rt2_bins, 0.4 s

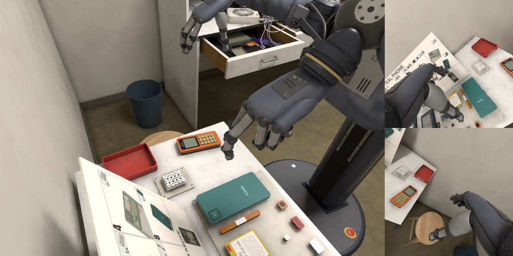R 458 -222 1018, 0 0 -100, 100 0 0, 96, tips 32 -3 125, 22 112 122, 4 110 125, -13 108 121, -28 104 102. L 521 145 1022, 0 0 -100, -100 0 0, 96, tips 15 12 123, 23 -106 124, 6 -106 125, -10 -41 67, -21 -39 60. Base. Camera 732 374 1328, -26 -67 -69, -93 35 1

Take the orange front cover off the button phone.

0 128 128 128 128 128 128 178 129 192 91 131 146 112 129 154 115 124 152 112 119 141 117 128 128 128 128 128 128 0 128 128 128 128 128 128 128 128 128 128 128 128 128 128 128 128 128 128
